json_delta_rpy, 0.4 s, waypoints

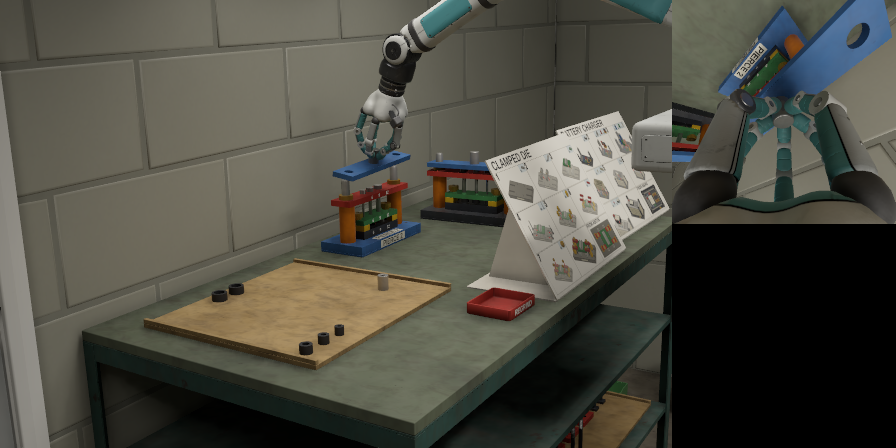R 841 -53 242, 37 -6 -93, 92 -13 37, 18, tips 0 -19 145, 15 -6 144, 11 12 145, -10 14 145, -17 -6 145. Base. Camera -249 1588 544, 58 -78 -23, -81 -59 -4

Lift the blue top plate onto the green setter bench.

{"arm": {"position": {"x": -95.2, "y": 106.5, "z": -28.7}, "rotation": {"roll": 0.3, "pitch": 0.9, "yaw": 0.0}, "grip": 0.02, "thumb": {"thumb_x": 0.0, "thumb_y": 21.9, "thumb_z": -14.1}, "index": {"index_x": -26.6, "index_y": 9.9, "index_z": -21.5}, "middle": {"middle_x": -17.7, "middle_y": -22.2, "middle_z": -21.1}, "ring": {"ring_x": 17.3, "ring_y": -24.3, "ring_z": -21.3}, "little": {"little_x": 29.2, "little_y": 10.1, "little_z": -22.2}}, "base": {"forward": -0.1, "left": -0.2, "turn_left": 0.0}}
